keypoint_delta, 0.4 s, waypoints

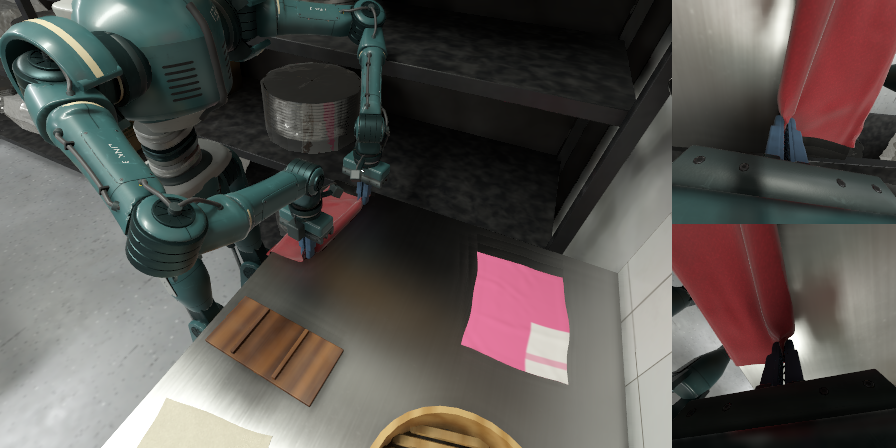R -48 629 571, 1 100 0, 82 -1 -57, 4. L 90 629 765, 0 100 1, -83 0 56, 4. Base. Camera 1522, 2 69 73, 100 -3 0

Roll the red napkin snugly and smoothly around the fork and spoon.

R541439473499499498492500503 L538439473501500500494501505 B500500500
